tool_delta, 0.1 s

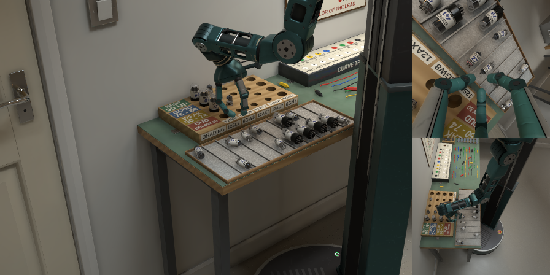R 65 780 1522, 22 90 -37, -54 -20 -82, 26, tips 0 -22 153, 19 11 153, -19 11 152. Base. Camera 859, -2 49 87, 100 4 0

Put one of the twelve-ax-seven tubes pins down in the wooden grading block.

R507514513495511498499t500500500i500500500m500500500 B500500500
